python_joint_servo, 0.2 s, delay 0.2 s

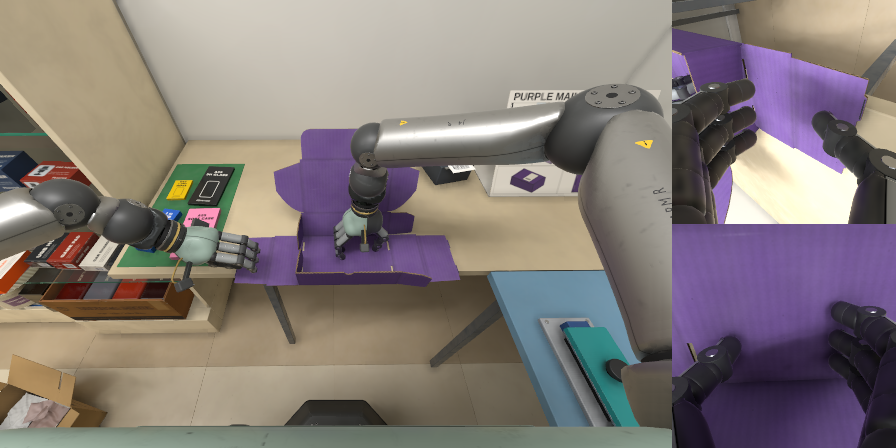R joints 98 16 -112 92 -69 8 72, 531 -60 18, -1 1 -100, -5 100 1, 69, tips 0 -44 145, 23 44 147, 0 43 147, -23 45 147. L joints 74 76 -86 120 -49 13 40, 456 211 67, 14 -62 -77, 12 78 -61, 44, tips 0 32 145, 23 -30 146, 0 -30 147, -23 -30 147. Torso joints 671. Base. Head 0 50. Camera 130 2 592, 64 0 -77, 0 -100 0
right.servo_j([1.715, 0.284, -1.961, 1.598, -1.205, 0.137, 1.264])
right.gripper.move(0.069)
right.move_thumb(0.000, -0.044, 0.145)
right.move_index(0.023, 0.044, 0.147)
right.move_middle(0.000, 0.043, 0.147)
right.move_ring(-0.023, 0.045, 0.147)
left.servo_j([1.293, 1.329, -1.499, 2.102, -0.858, 0.235, 0.707])
left.gripper.move(0.044)
left.move_thumb(0.000, 0.032, 0.145)
left.move_index(0.023, -0.030, 0.146)
left.move_middle(0.000, -0.030, 0.147)
left.move_ring(-0.023, -0.030, 0.147)
torso.move(0.671)
base.move(0.000, 0.000, 0.000)
head.move(-0.001, 0.872)

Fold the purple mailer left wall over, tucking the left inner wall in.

right.servo_j([1.697, 0.271, -1.975, 1.581, -1.204, 0.146, 1.251])
right.gripper.move(0.067)
right.move_thumb(0.000, -0.041, 0.145)
right.move_index(0.023, 0.042, 0.147)
right.move_ring(-0.023, 0.045, 0.148)
left.servo_j([1.132, 1.401, -1.562, 2.090, -0.644, 0.281, 0.587])
left.gripper.move(0.045)
left.move_middle(0.000, -0.031, 0.147)
left.move_ring(-0.023, -0.031, 0.147)
